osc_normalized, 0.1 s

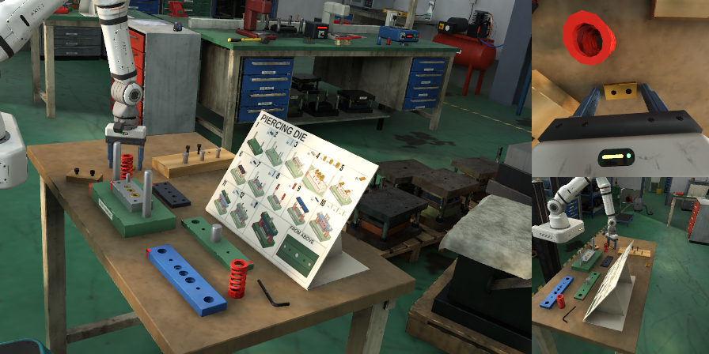R 465 139 13, 0 0 -100, -91 41 -1, 74. Base. Camera 40 -1427 652, 47 80 -37, 88 -46 11

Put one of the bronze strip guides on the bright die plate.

[0.000, 0.000, 0.000, 0.000, 0.000, 0.000, 0.39, 0.000, 0.000, 0.000]
